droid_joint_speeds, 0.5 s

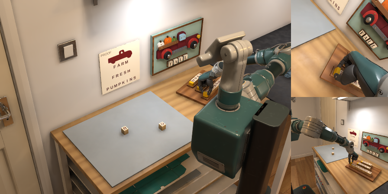R joints 55 102 -83 100 92 -31 1, 389 -522 61, -10 1 -99, 99 -4 -10, 11, tips 15 28 124, 15 64 125, 7 45 62, -10 42 56, -22 42 51. Torso joints 688. Base. Camera -325 937 1220, 48 -64 -60, -80 -61 0

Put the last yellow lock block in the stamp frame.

[-0.01, -0.04, -0.02, -0.08, 0.07, 0.03, -0.03, 1.00, 0.000, 0.000, 0.000, 0.000, 0.000, 0.000, 0.000, 0.000, 0.000, 0.000, 0.000, 0.000, 0.000, 0.000, 0.000, 0.000, 0.000, 0.000, 0.000]
